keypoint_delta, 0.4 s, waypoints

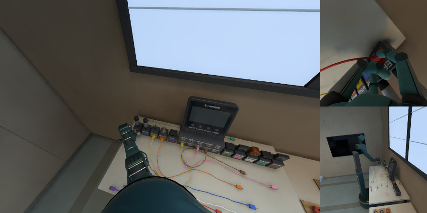R -204 814 474, 16 76 62, 18 -64 74, 25, tips 0 29 107, 15 9 149, -13 8 149. Base. Head -8 45. Camera 848, 0 71 71, 100 0 0

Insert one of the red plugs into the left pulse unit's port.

R501501504500496505499501498t500500499i503502498m496502498 B500500500
